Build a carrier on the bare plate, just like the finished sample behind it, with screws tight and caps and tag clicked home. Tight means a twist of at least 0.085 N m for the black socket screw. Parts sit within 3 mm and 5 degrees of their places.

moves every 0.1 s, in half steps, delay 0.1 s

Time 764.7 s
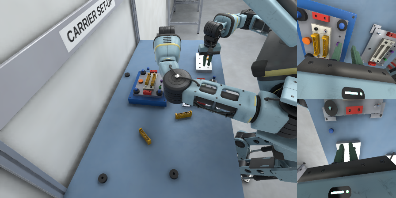C545 R572649463499600500400499503015e637604506 L514638437499600501598501480030e514596360

R521498590 L593514519
R521500590 L593516519e516506528
R523500589 L593516519
R523500589 L593518519
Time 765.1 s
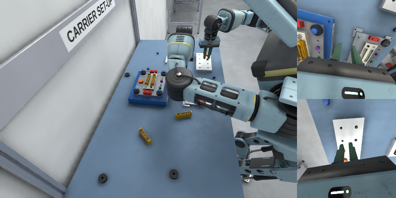C545 R577649483499600500400499503015e650603509 L534641441499600501598501480030e517598366

R523500589 L593522519
R521502586 L593524519
R518502570 L593524519
R512500553 L593524519
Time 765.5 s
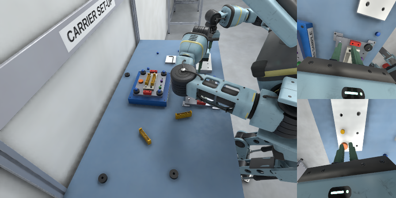C545 R582649502499600500400499503015e659603510 L555645445499600501598501480030e523601374

R508498533e510492500 L595524518e541508545
R505500517 L589524517
R502500508 L574524514
L555522512
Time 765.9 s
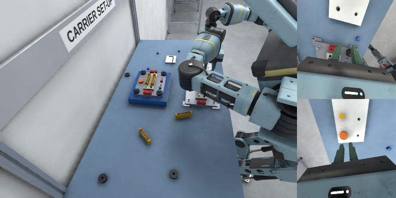C545 R584649510499600500400499503015e662602510 L575650448500600501598501480030e532604384

L534514508
L517508503
L506504501
hold
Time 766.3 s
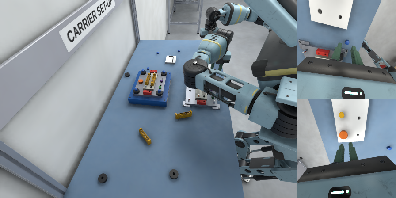C545 R584649511499600500400499503015e661602510 L583654450500600501598500480030e537606388

hold
L500508500
L500518500
L500526500
